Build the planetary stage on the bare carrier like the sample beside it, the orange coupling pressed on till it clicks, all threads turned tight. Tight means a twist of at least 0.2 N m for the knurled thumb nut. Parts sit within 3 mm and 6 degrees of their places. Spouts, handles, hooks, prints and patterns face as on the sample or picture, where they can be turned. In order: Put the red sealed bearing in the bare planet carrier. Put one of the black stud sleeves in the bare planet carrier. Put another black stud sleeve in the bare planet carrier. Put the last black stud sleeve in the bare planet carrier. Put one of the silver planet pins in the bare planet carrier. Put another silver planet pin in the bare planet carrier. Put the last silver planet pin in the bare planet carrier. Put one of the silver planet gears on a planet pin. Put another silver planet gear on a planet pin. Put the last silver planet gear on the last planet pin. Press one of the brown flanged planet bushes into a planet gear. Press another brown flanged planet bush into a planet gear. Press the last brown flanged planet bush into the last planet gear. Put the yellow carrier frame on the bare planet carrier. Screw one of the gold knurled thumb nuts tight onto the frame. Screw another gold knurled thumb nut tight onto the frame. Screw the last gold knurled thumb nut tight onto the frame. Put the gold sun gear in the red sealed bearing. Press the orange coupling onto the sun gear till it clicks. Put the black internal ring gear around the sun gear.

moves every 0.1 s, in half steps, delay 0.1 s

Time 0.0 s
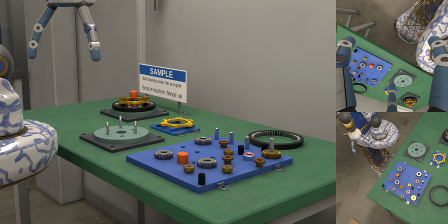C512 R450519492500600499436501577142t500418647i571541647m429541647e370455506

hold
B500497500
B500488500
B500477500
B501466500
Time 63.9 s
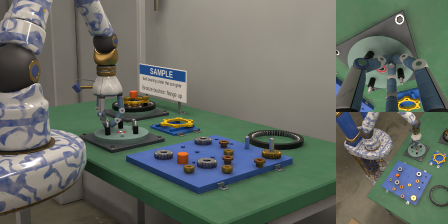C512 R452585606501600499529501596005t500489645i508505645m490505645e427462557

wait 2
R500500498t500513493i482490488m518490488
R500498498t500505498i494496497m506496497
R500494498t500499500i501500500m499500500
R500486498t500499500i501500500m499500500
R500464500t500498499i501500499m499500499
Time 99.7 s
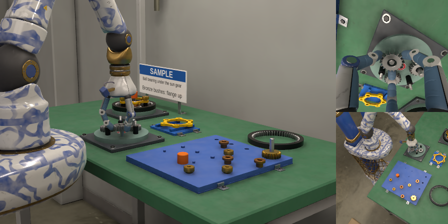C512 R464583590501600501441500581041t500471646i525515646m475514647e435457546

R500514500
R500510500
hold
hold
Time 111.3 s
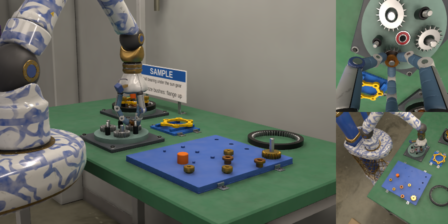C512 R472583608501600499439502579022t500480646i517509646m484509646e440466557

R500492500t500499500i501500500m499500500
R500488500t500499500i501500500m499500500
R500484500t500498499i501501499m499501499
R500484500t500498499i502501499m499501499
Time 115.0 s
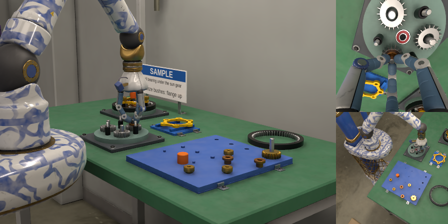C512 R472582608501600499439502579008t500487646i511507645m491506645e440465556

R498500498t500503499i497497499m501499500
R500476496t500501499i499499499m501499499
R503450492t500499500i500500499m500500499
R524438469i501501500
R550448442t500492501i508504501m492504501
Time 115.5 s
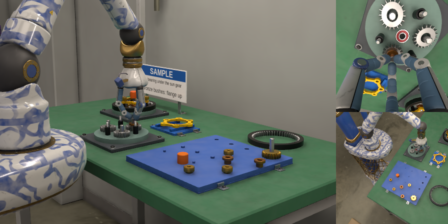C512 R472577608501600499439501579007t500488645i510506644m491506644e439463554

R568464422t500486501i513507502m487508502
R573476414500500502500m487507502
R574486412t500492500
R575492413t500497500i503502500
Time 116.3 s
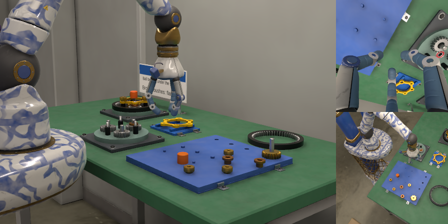C512 R500568575500600499439500579039t500472646i524514646m476514646e446457536

R575510413500502498500
R575512413e537514480
R574514413e540518483
R573518414
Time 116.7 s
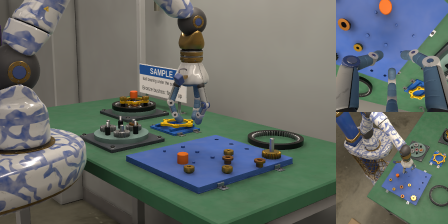C512 R517570554500600500440500580040t500472646i524514646m476514646e456461530

R571528414
R569536418
R554542436
R536544458
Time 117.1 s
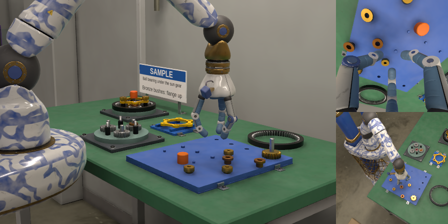C512 R530575539500600500440500580040t500472646i524514646m476514646e465465526

R517530480
hold
R500500498
hold
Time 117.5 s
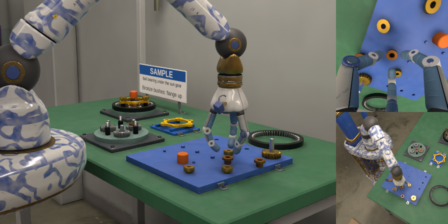C512 R535581533500600499440501580040t500472646i524514646m476514646e470470524

R500502500
R500514502
R502528502502500500500
R502534502
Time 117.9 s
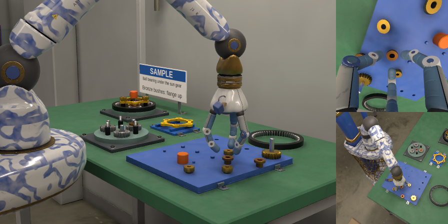C512 R535582533501600499440501580040t500472646i524514646m476514646e471470524

R500528500
R498516500
hold
hold
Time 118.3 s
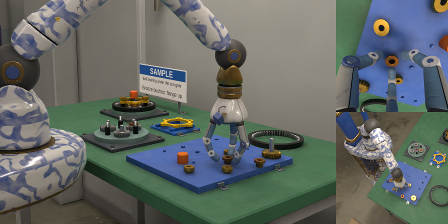C512 R535588533500600500440500580040t500472646i524514646m476514646e473473524

hold
Rt500505500i496498500m504498500
hold
Rt500505500i496498500m504498500
Rt500505500i496497500m504498500
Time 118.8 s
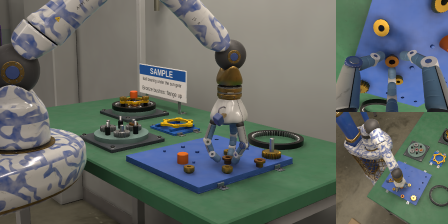C512 R535588533500600500440500580032t500476646i521513646m479512647e473473524

Rt500505500i496497500m504498500
Rt500505500i496497500m504498500
Rt500499500i498499500m500499500
Rt500504498i494497497m506496497
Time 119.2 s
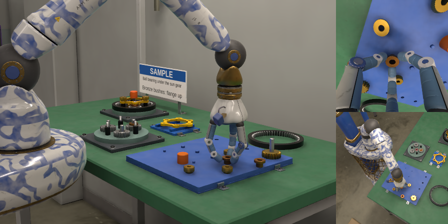C512 R535588533500600500440500580025t500480647i518511647m482511647e473473524

Rt500510496i488493494m512492494
Rt500514494i484491491m517491491
R500490500t500513494
R500472502
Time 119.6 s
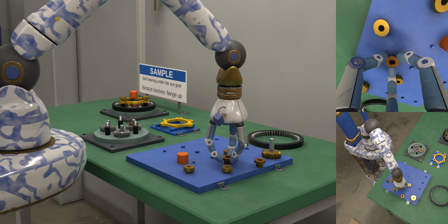C512 R535587533500600500440500580022t500482646i517510646m483510646e473472524

R489456511m516490491
R468452528
R446458548
R428468561
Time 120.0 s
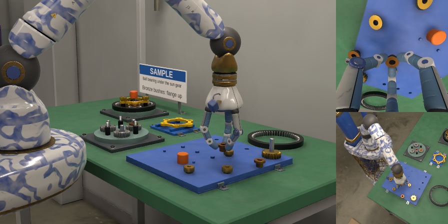C512 R531579537501600500440500580022t500482646i517510646m483510646e468468525

R419476568
R416482572e442468529
R416484574
R416486572
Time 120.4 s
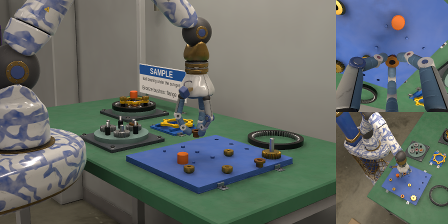C512 R514575551501600500440501580022t500482646i516510646m483510646e456460529

R416488572
R418490572
R416492572
R416494572
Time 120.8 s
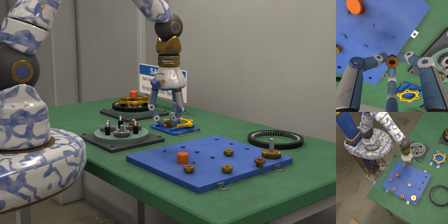C512 R497572567501600500440501580022t500482646i516510646m483510646e446456533

R416494572
R416496572
R416498572500500500500
R416498572
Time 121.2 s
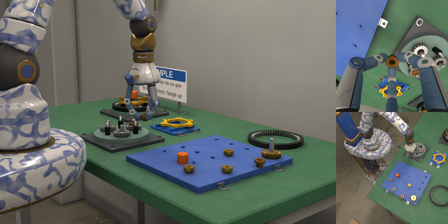C512 R480572582501600500440501580022t500482646i516510646m483510646e438454537

R416500572
R416502572500500502500
R423506567
R436508556
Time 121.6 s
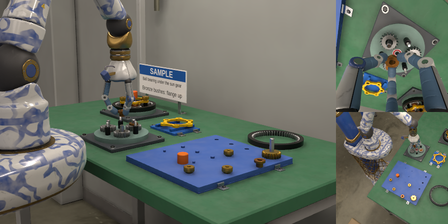C512 R462572597501600500440501580022t500482646i516510646m483510646e433455543

R452510542
R466514528
R480514518
hold
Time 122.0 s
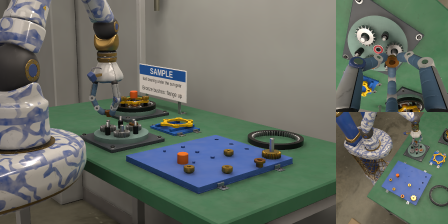C512 R453575605501600500440501580022t500482646i516510646m483510646e430457548

R498502502
hold
hold
Ri486492493m517491491
R500502498
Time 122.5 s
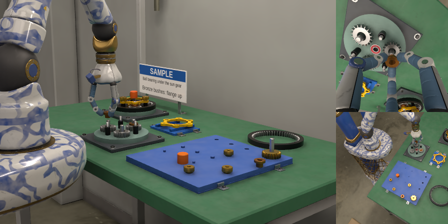C512 R452575606501600500440501580022t500482646i516510646m483510646e430458549

R500506498
R502510500
R502510500
R500510500
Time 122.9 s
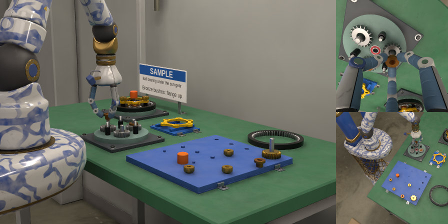C512 R452577605501600500440501580022t500482646i517510646m483510646e430458550

R500510500
R500512500
R500512500
R500512500
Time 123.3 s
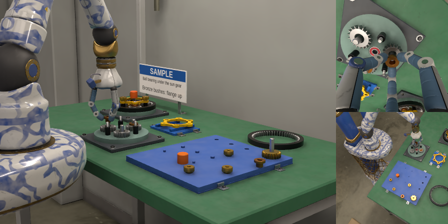C512 R452579605501600500440501580022t500482646i517510646m483510646e431459551

R500510500
R500510500
R500510500
R500512500
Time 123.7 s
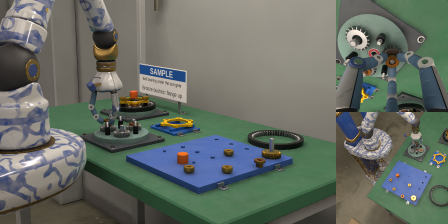C512 R452581605501600500440501580022t500482646i517510646m483510646e432460552

R500512500e495506509
R500512500
R500516500
R500518500
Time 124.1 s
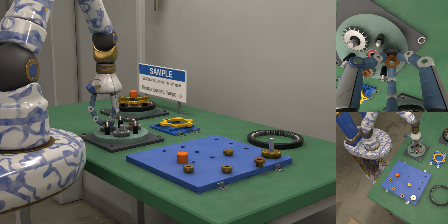C512 R452583605501600500440500580022t500482646i517509646m484510646e431461554

R500500500
Ri485492492m515491492
hold
hold
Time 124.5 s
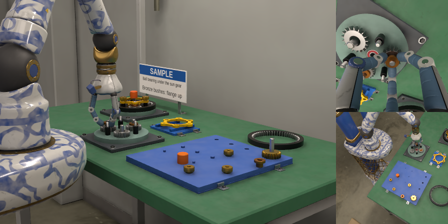C512 R452583605501600500440501580022t500482646i517509646m484510646e431461554

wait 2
R500498500t500509496i489494495m511493495
R500496500t500502499i497498499m503498499
R500492500t500499500i501500500m499500500
R500488500t500499500i501501500m499501500
